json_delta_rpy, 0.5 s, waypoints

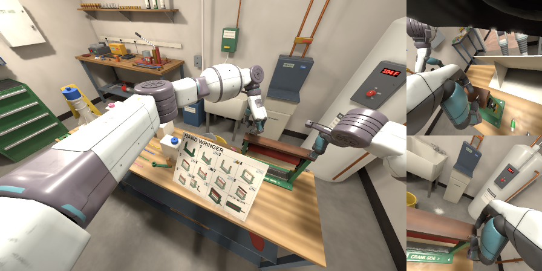R 590 -399 265, -1 0 -100, 84 -55 -1, 15, tips 24 33 133, 25 83 136, 8 54 93. L 699 -143 268, 1 1 -100, 85 53 1, 15, tips 24 -33 133, 26 -83 135, 9 -54 93. Base. Camera 143 13 727, 71 12 -69, 16 -99 0

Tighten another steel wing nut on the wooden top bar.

{"right": {"position": {"x": -0.5, "y": -0.8, "z": 0.7}, "rotation": {"roll": 0.8, "pitch": -0.8, "yaw": 47.4}, "thumb": {"thumb_x": -0.1, "thumb_y": -0.4, "thumb_z": -0.1}, "index": {"index_x": -0.3, "index_y": 0.0, "index_z": -0.1}, "middle": {"middle_x": 0.0, "middle_y": 0.1, "middle_z": -0.3}}, "left": {"position": {"x": -1.3, "y": 0.3, "z": 0.5}, "rotation": {"roll": -1.0, "pitch": 0.7, "yaw": 47.6}, "thumb": {"thumb_x": 0.1, "thumb_y": 0.3, "thumb_z": 0.0}, "index": {"index_x": 0.0, "index_y": 0.3, "index_z": 1.0}, "middle": {"middle_x": 0.0, "middle_y": 0.0, "middle_z": 0.2}}, "base": {"forward": -0.1, "left": 0.2, "turn_left": 0.0}}
